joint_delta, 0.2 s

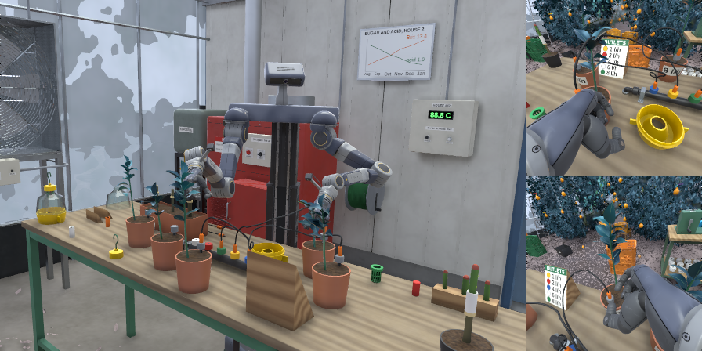R joints 1 45 6 77 20 -67 30, 702 -143 269, 31 62 -72, 93 -37 8, 13, tips 18 27 107, 17 67 108, 6 43 74, -10 40 66, -22 39 59. L joints 79 58 -107 110 36 -39 69, 497 186 138, 17 -53 -83, -97 -23 -5, 13, tips 17 -27 107, 17 -67 108, 7 -44 74, -10 -40 66, -21 -39 59. Torso joints 686. Base. Camera 2083 362 624, -96 -21 -18, -21 98 3

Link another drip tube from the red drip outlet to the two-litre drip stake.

R502495502511503495499501t500499500i500500500m500500500r500500500l500500500 L505496499510491493504499t500500500i500499500m500500500r500500500l500500500 B473487477
